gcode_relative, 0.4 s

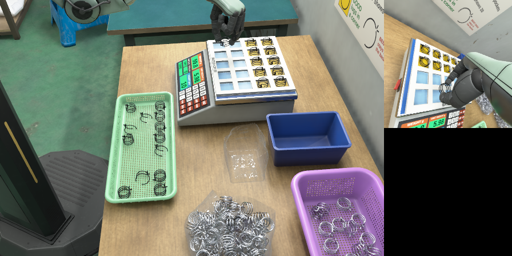R 376 -589 175, -20 1 -98, -4 -100 -1, 14, tips 19 33 149, 20 77 150, 8 53 78, -13 50 70. Base. Camera -580 -956 822, 62 33 -71, 43 -90 -4

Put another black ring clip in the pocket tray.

G91 G1 X52.5 Y-9.3 Z-14.8 A-0.2 B0.1 C0.9 S0.0
